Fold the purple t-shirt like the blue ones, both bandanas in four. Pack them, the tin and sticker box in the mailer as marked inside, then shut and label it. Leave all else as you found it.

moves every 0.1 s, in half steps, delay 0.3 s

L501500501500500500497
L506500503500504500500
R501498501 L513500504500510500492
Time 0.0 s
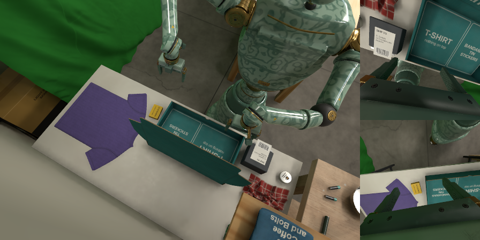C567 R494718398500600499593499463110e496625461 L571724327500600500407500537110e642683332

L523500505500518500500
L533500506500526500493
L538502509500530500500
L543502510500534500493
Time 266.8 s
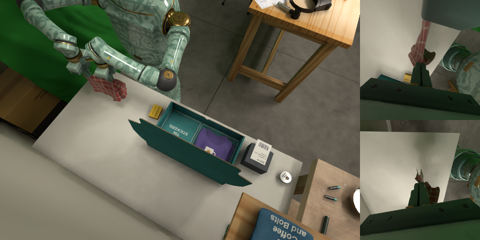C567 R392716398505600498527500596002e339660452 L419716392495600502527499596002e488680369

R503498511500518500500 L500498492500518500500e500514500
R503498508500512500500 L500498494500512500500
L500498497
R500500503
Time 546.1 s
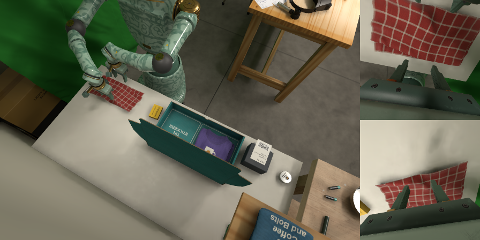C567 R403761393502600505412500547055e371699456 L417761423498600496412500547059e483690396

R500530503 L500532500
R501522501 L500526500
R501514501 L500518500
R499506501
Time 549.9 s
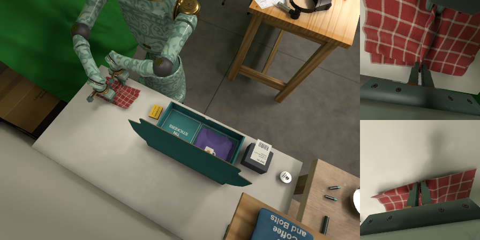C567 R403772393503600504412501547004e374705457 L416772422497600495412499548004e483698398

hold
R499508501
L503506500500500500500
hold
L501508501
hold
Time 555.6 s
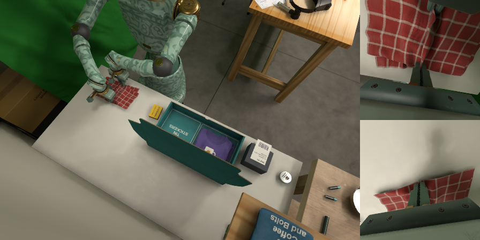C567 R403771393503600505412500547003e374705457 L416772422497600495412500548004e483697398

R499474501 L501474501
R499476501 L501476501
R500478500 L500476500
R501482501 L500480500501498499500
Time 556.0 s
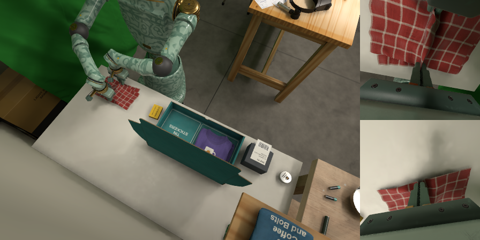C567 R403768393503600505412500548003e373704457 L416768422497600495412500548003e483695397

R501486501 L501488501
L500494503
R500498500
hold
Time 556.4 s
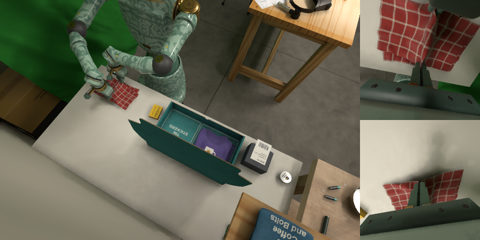C567 R403763394503600505412500548003e371701457 L417763422498600496412500547003e483691397

L500500500
R500498500 L500498500
R501488501 L501488501
R501476501499498501500 L501476501
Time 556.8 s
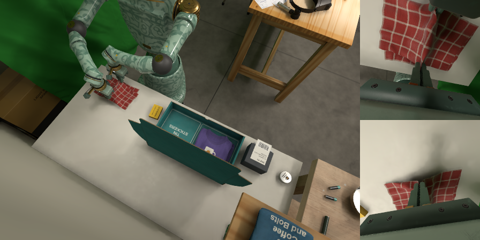C567 R403762393503600505412500548003e371701457 L416762422498600496412500547004e483691397

R503462500499496501500 L501462501500496500500
R503448500500496500500 L500450503
R501444501500494500500 L500446503500496500500
R501446501501494501500 L500446500500494500500
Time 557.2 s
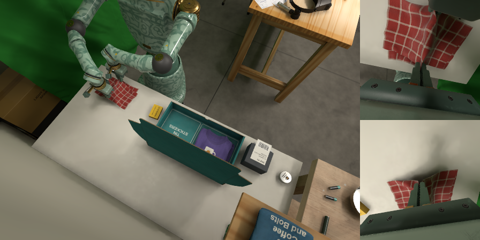C567 R403759394502600504412500547003e371699457 L417759422498600496411500547004e483689396

R503450503501494501500 L501450501500494500500
R503456503 L501456501
R502464504500508500500 L501464501500508500500
R500470506500518500500 L503468500500518500500
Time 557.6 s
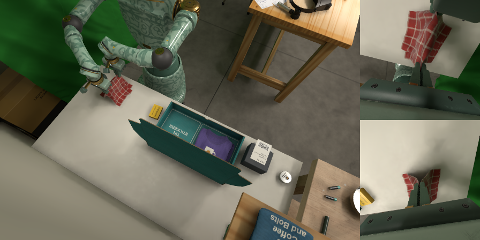C567 R404747394502600505410499543003e370693456 L416747422498600495410500543004e483680396

R497472509500524500500 L507470498500524500500
R497472511500524500500 L510474498500524500500
R496474513500524500500 L513476498500524500500
R493476513500524500500 L514476497500524500500
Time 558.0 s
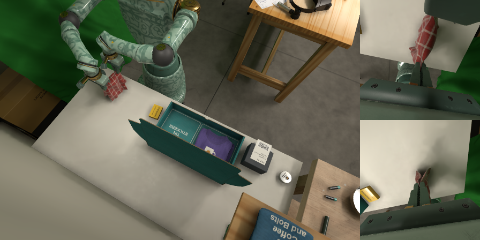C567 R404738395502600505415499552003e368686456 L417739421497600496415500552003e485674396

R492478514500524500500 L515478495500524500500e517502494
R492478517500526500500 L515478495500526500500
R493480519500524500500 L518480495500526500500
R492482517500524500500 L518482495500524500500
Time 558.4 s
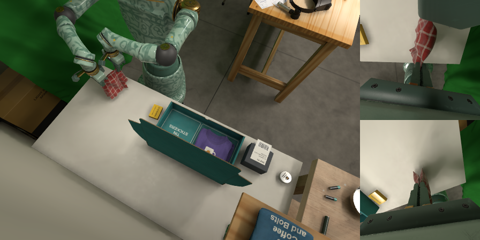C567 R403734397503600504424500565003e365683458 L420734421496600496424500565003e488673395

R493482516500524500500 L515484495500524500500
R492484517500524500500 L515484495499524499500
R495484517500524500500 L515486495499524499500
R498486517500526500500 L513486495500524500500
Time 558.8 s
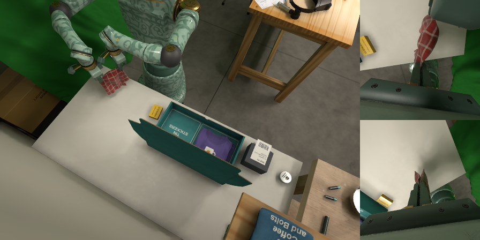C567 R401730401504600503438500579003e361679461 L423730419495600497439499579003e493673393

R499488516500526500500 L510486496501524499500
R500488514500524500500 L510488496501524499500
R500488514500524500500 L508488497500524500500
R502486516501524501500 L508488497500524500500
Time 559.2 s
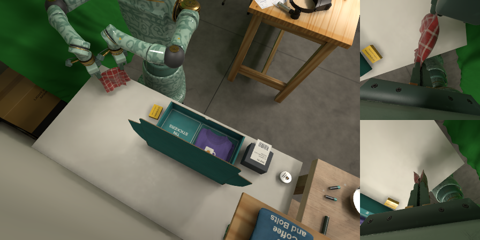C567 R400727405504600502454500589003e357675464 L426727418495600498454500589004e496673392

R502488518501524501500e495476509 L510488496500524500500
R500488517500524500500e493478510 L508488494500524500500
R502488516500524500500e493478513 L507488496500526500500
R503488517500524500500e493478513 L507490496499524499500
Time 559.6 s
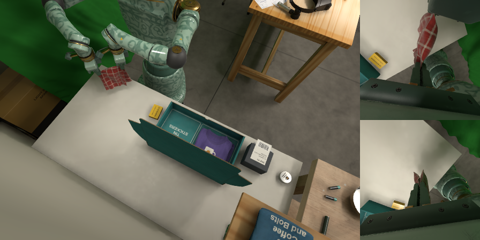C567 R400724408504600502472500596003e355671466 L428724417495600499472500596004e498673392

R503490520500524500500e490486513 L507490496499524499500
R505490518500524500500e492488512 L504490493500524500500
R505490518500524500500e493482513 L504490493500524500500
R505490518500526500500 L506490494500524500500
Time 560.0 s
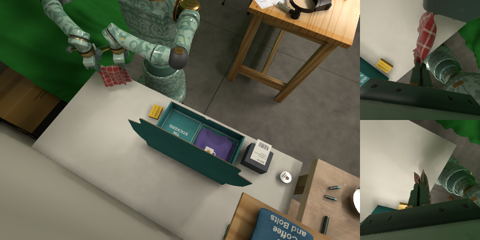C567 R400722412505600500493500600003e353666469 L430722416495600500493500600003e501674391

R506490520500526500500 L506492494500524500500
R506492520500524500500 L504494493500524500500e504514498
R506494520500524500500 L503492491500524500500
R506492520500524500500 L503492491500524500500
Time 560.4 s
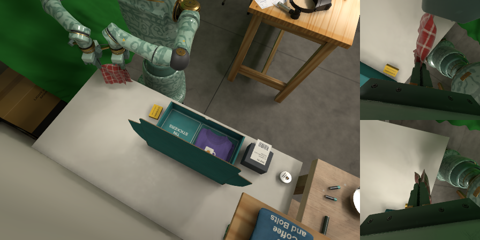C567 R401720415505600499510500600003e352663471 L430720414495600501509500600003e502675391

R508492521500524500500 L504494493500526500500
R508496521500524500500 L504496493499526499500
R509496520500524500500 L501498493500522500500
R508496518501520501500 L500498494500520500500
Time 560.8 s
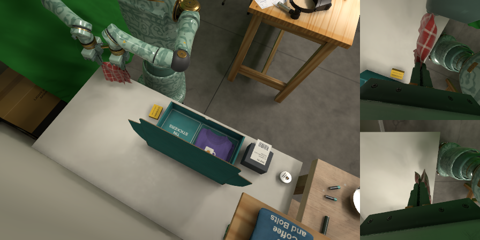C567 R403718420505600498528500596003e351659474 L431718412495600502528500596003e502677391

R507498515501516501500 L500498494499516501500
R506500511500512500500 L501498496499512501500
hold
hold
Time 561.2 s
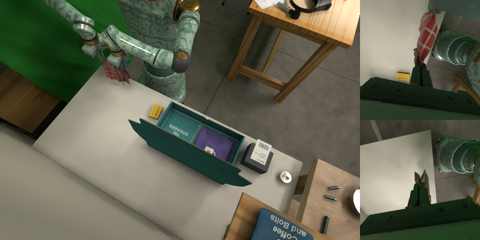C567 R404718424504600498544500590003e351655476 L431718411495600503544500590003e502679391

hold
hold
hold
hold
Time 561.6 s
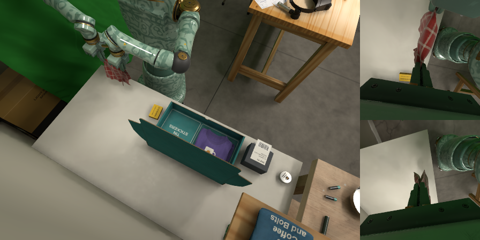C567 R405718424504600497547500588003e351655476 L431718410495600503547500588003e503680391

hold
B500504500
B500511500
B500519500
R506498500 B501526500
B501534500
B500541500
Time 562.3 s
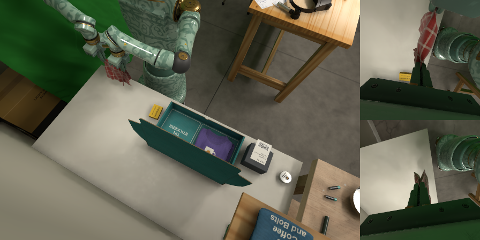C567 R406718424504600497547500588003e353655475 L433718409495600502547500588003e505679390

B500547500
B501552500
B501556500
B501559500
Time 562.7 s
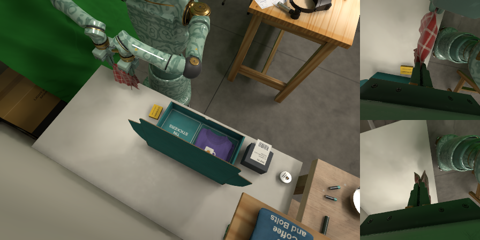C567 R419718417504600497547500588003e366655469 L445718402495600502547500588003e517679383

B501561500
L501498501 B501562500
B501563500
B501562500
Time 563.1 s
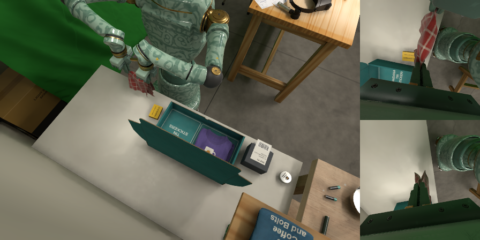C567 R441718405504600497547500588003e387655457 L467718390495600503547500588003e539679371

B501560500
B501556500
B501552500
B501547500
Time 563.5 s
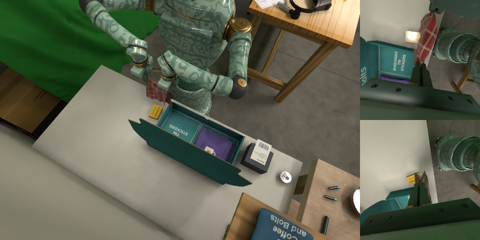C567 R465718392504600497547500588003e411655444 L492718377495600503547500588003e563679358

B500541500
B500535500
B500528500
B501519500
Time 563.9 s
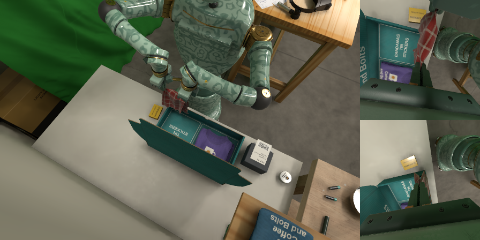C567 R486718381504600497547500588003e432655432 L512718366495600503547500588003e584679347

B501511500
hold
hold
hold
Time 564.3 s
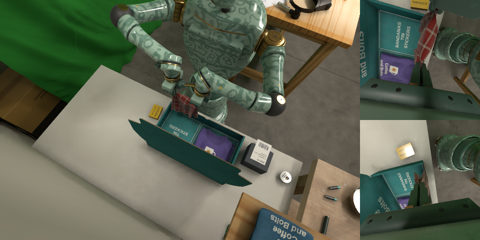C567 R497718375504600497547500588003e443654427 L524718360495600503547500588003e595679341

hold
hold
hold
hold
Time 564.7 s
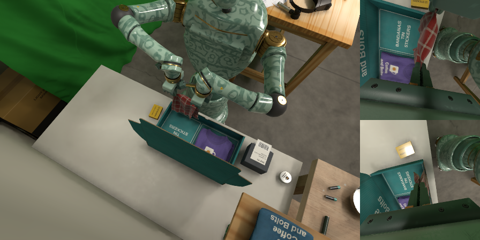C567 R498718374504600497547500588003e444654426 L524718360495600503547500588003e595679340

hold
hold
hold
hold
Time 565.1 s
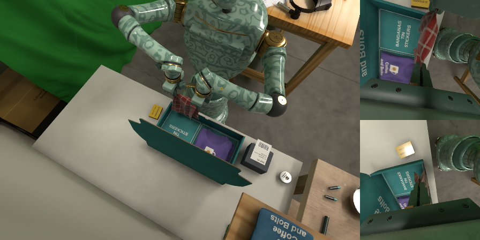C567 R498718374504600497547500588003e444655426 L524718360495600503547500588003e595679340

hold
R504500507 L504500507
R510500512 L512500514
R516500521 L519500521
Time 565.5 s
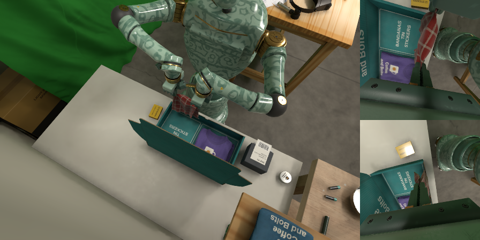C567 R498718374504600497547500588003e444655426 L524718360495600503547500588003e595679340

R520500528 L522500526
R522502529 L522502529
R520504528 L522504529
R518506528501500499500 L519506529
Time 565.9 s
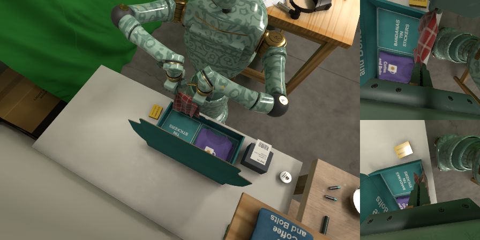C567 R500718377504600497547501588003e444653427 L527718363495600502547500588003e598679340

R518508528 L518506528
R516512526 L516510526
R515516528 L515516528
R513522527500500500500 L513524527
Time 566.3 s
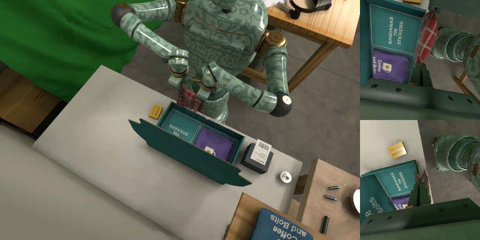C567 R504719383504600497547500588003e444653427 L531719369495600502547500588003e600678340

R513528524 L513528524e500524500
R510532521 L513532521e500530500
R509534517 L510534515
R504536510 L504536507
